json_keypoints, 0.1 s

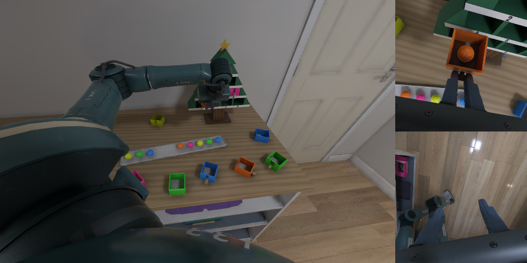R 248 -420 117, -1 0 -100, -26 -97 1, 60. L 532 371 168, 34 40 -85, 75 -66 -1, 12. Base. Head 41 41. Camera 93 55 491, 57 50 -66, 66 -75 0
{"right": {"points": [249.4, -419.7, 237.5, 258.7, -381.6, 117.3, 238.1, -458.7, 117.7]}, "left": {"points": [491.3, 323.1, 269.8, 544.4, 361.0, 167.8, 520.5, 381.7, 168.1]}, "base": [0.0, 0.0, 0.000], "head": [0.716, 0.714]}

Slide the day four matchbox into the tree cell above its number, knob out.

{"right": {"points": [249.2, -419.7, 237.6, 258.6, -381.5, 117.4, 237.9, -458.6, 117.9]}, "left": {"points": [504.5, 320.9, 275.5, 558.0, 359.5, 174.3, 537.1, 378.0, 174.2]}, "base": [-0.1, 0.1, 0.000]}
